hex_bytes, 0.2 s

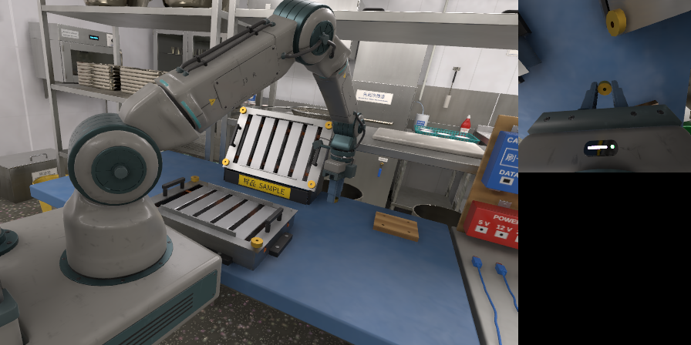R 263 333 811, 1 100 0, 66 -1 75, 25. Base. Camera 1221, 3 32 95, 99 -11 0

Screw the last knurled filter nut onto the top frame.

84770E69D81080D62BFE3800800800
